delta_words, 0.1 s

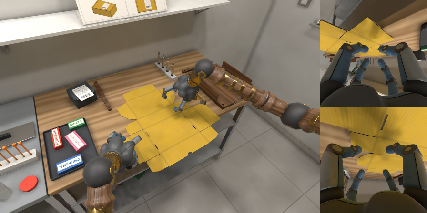R 107 693 738, -32 90 29, -95 -31 -8, 99, tips 0 -60 179, 60 0 179, 0 60 179, -60 0 179. L -117 677 424, 12 68 72, -78 51 -36, 48, tips 0 34 179, 34 0 179, 0 -34 179, -33 0 179. Base. Camera 1607, 2 72 70, 100 -3 0

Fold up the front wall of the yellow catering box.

R left 17 up 2 near 3 ccw 7 tipleft 1t500500500i500500500m500500500r500500500 L right 13 down 2 near 24 tipaway 4 cw 7 tipright 2 open 1t500500501i500500500m500500500r499500501 B500500500
